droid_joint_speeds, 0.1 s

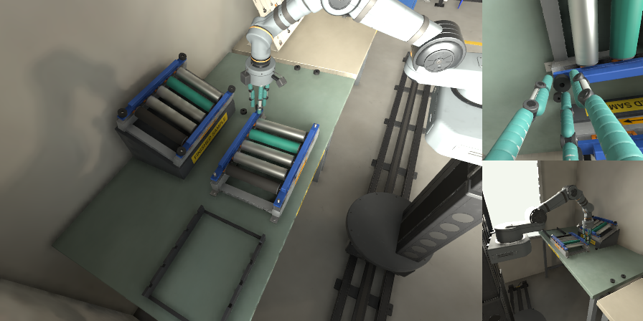R joints -7 -3 56 73 -17 54 -33, 695 97 100, 9 -2 -100, -52 85 -6, 35. Torso joints 866. Base. Camera 334 792 799, 34 -49 -80, -88 -46 -10

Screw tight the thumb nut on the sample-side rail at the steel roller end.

[0.18, -0.21, 0.05, -0.23, -0.02, 0.31, -1.43, 0.73, 0.000, 0.000, 0.000, 0.00]
